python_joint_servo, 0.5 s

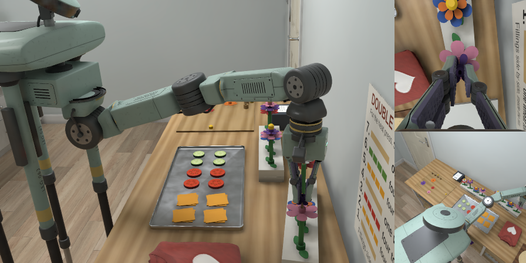R joints -9 109 91 41 77 103 58, 879 -141 997, 0 0 -100, 100 -2 0, 10. Torso joints 616. Base. Camera 971 -901 1479, -37 84 -40, 93 37 -7
arm.servo_j([-0.162, 1.900, 1.585, 0.711, 1.338, 1.806, 1.014])
arm.gripper.move(0.010)
torso.move(0.616)
base.move(0.000, 0.000, 0.000)

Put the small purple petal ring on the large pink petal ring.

arm.servo_j([-0.166, 1.896, 1.586, 0.721, 1.338, 1.800, 1.009])
arm.gripper.move(0.009)
